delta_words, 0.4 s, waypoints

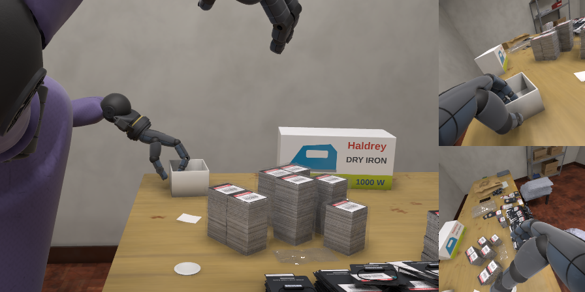R 27 -36 536, -2 65 76, 85 41 -32, 83, tips 17 -11 104, 26 92 107, 7 92 107. L -108 283 1006, 22 94 -26, -96 16 -21, 20, tips 17 -22 105, 26 -58 106, 7 -58 106. Camera 326, 0 21 98, 100 -1 0

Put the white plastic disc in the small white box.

R left 1 down 2 ccw 1 close 8t500511501i500488500m500488500 L up 5 away 1 close 1t500499500i500500500m500500500
